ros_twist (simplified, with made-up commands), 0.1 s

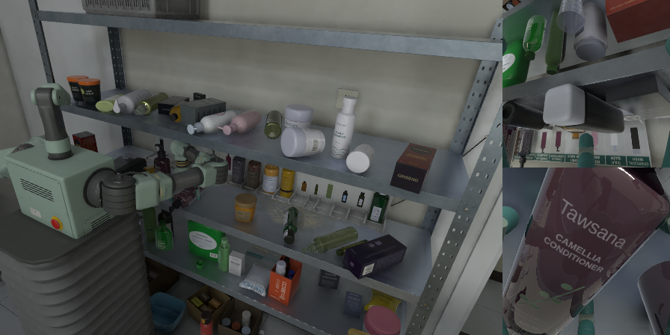R 506 -80 999, 0 -5 -100, -10 99 -5, 128, tips 0 -72 147, 63 36 147, -62 36 147. L 326 395 1026, 46 -25 -85, 2 96 -27, 142, tips 0 82 147, 71 -41 147, -71 -41 147. Base. Camera -486 -884 1766, 81 38 -44, 45 -89 5

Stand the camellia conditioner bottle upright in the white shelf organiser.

right_twist: {linear: {x: -0.001, y: 0.001, z: -0.004}, angular: {x: -0.04, y: 0.02, z: 0.01}}
right_gripper: {position: 0.128}
right_thumb: {thumb_x: 0.000, thumb_y: 0.000, thumb_z: 0.000}
right_index: {index_x: 0.000, index_y: 0.000, index_z: 0.000}
right_middle: {middle_x: 0.000, middle_y: 0.000, middle_z: 0.000}
left_twist: {linear: {x: 0.000, y: 0.000, z: 0.000}, angular: {x: 0.00, y: 0.00, z: 0.00}}
left_gripper: {position: 0.142}
left_thumb: {thumb_x: 0.000, thumb_y: 0.000, thumb_z: 0.000}
left_index: {index_x: 0.000, index_y: 0.000, index_z: 0.000}
left_middle: {middle_x: 0.000, middle_y: 0.000, middle_z: 0.000}
cmd_vel: {linear: {x: 0.000, y: 0.000}, angular: {z: 0.00}}
